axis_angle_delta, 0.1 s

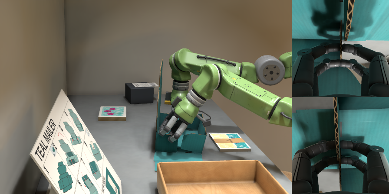R 539 -139 13, 2 0 -100, -14 99 0, 0, tips 19 -8 129, 18 6 129, -18 7 128, -18 -8 128. L 554 87 53, 58 8 -81, -14 99 0, 0, tips 18 8 130, 18 -6 131, -18 -6 128, -18 5 129. Base. Camera 353 1311 517, 20 -94 -26, -98 -21 2

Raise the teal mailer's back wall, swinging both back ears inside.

right position: -0.3 0.0 -2.7; rotation: -0.11 0.99 0.07 1.3; thumb: 0.0 1.1 -0.7; index: 0.0 -1.7 -1.2; middle: 0.0 -1.8 -1.1; ring: 0.0 1.9 -1.1
left position: 0.1 0.0 -1.1; rotation: 0.13 0.97 -0.18 1.4; thumb: 0.0 -1.5 -1.0; index: 0.0 2.4 -2.0; middle: 0.0 2.1 -1.6; ring: 0.0 -2.2 -1.6
base: 0.0 0.0 0.0
